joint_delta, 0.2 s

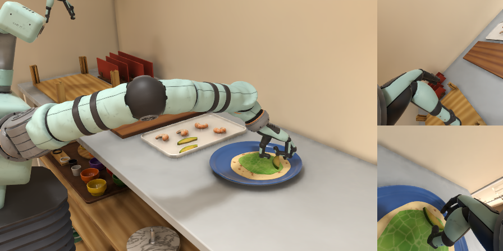R joints 124 79 -122 73 -114 63 -127, 668 -494 24, 0 0 -100, 71 -71 0, 19, tips 14 17 91, 14 62 91, 5 36 62. L joints 45 135 9 93 158 -102 51, 425 367 346, 0 0 -100, -100 0 0, 81, tips 13 10 103, 18 -89 104, 3 -90 105. Torso joints 117. Base. Camera -76 -1178 552, 52 76 -39, 82 -58 -5

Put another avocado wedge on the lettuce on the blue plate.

R536499492513485547500499t500500500i500500500m500500500 L501499499500500500500500 B500500500
